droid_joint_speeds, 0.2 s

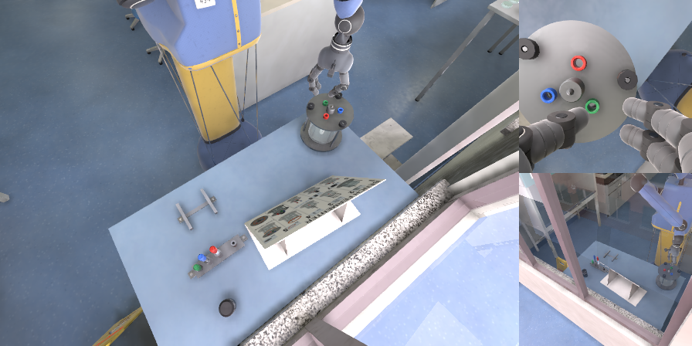R joints 126 -4 -118 114 -48 22 -6, 547 202 247, -1 0 -100, -84 -54 1, 33, tips 0 -29 177, 15 27 178, -15 27 178. Torso joints 793. Base. Camera 962 -373 922, -35 24 -90, 55 83 0

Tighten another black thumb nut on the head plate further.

[0.16, -0.02, -0.19, 0.10, 0.27, 0.02, -1.77, 0.78, 0.000, 0.000, 0.000, 0.000, 0.000, 0.000, 0.000, 0.000, 0.000, -0.001, 0.000, 0.000, 0.00]
